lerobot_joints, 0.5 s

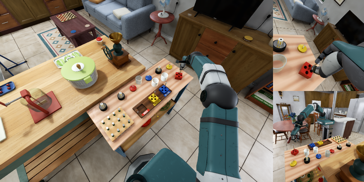R joints -38 63 53 25 5, 661 495 151, 0 7 -100, 83 56 4, 3, tips 16 34 123, 16 59 124, 6 43 73. Torso joints 726. Base. Head 50 57. Camera -14 227 805, 35 42 -84, 77 -64 0
{"j1.pos": -38.1, "j2.pos": 62.5, "j3.pos": 53.0, "j4.pos": 25.2, "j5.pos": 5.2, "grip.pos": 3, "thumb_x.pos": 15.6, "thumb_y.pos": 33.7, "thumb_z.pos": 122.5, "index_x.pos": 16.2, "index_y.pos": 58.9, "index_z.pos": 123.8, "middle_x.pos": 6.4, "middle_y.pos": 43.4, "middle_z.pos": 73.3, "t1.pos": 726.4, "forward.pos": 0.0, "left.pos": 0.0, "turn_left.pos": 0.0, "pan.pos": 50.0, "tilt.pos": 57.0}

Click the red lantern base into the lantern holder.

{"j1.pos": -37.2, "j2.pos": 72.5, "j3.pos": 34.3, "j4.pos": 33.0, "j5.pos": -5.9, "grip.pos": 13, "thumb_x.pos": 15.0, "thumb_y.pos": 26.9, "thumb_z.pos": 124.4, "index_x.pos": 15.1, "index_y.pos": 66.1, "index_z.pos": 125.3, "middle_x.pos": 6.3, "middle_y.pos": 43.4, "middle_z.pos": 73.9, "t1.pos": 726.4, "forward.pos": 0.0, "left.pos": 0.0, "turn_left.pos": 0.0, "pan.pos": 49.9, "tilt.pos": 57.0}
